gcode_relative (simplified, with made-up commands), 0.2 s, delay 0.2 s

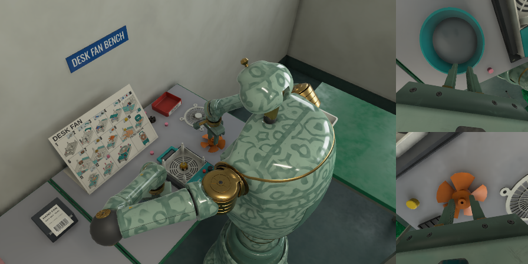R 390 -165 31, 0 0 -100, 97 -25 0, 34. L 325 265 88, 0 0 -100, -71 -71 0, 22. Base. Camera -190 639 1231, 42 -50 -76, -77 -64 0

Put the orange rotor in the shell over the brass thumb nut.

T1 G91 G1 X0.0 Y0.0 Z0.0 A0.0 B0.0 C0.0 S4.3
